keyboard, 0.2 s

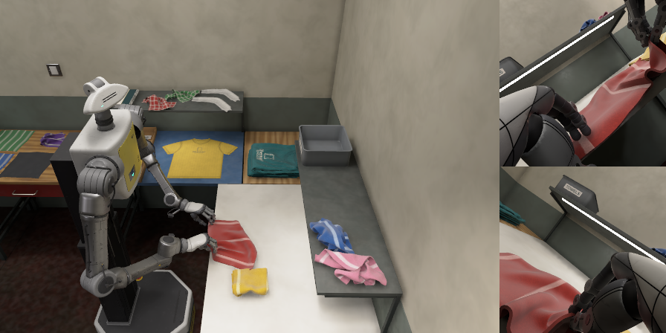R -178 1419 1225, 53 83 19, 78 -56 28, 0, tips 17 41 135, 26 54 136, 7 57 136, -11 52 132. L -222 1485 1453, 56 81 -16, -78 59 23, 39, tips 14 -23 134, 25 -77 136, 7 -80 135, -11 -76 132. Base. Camera 1485, 0 61 80, 100 0 0

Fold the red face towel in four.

L> d1 r2 s1 x8 thumb 0 -2 0 index 0 3 0 middle 0 3 0 ring 0 3 0
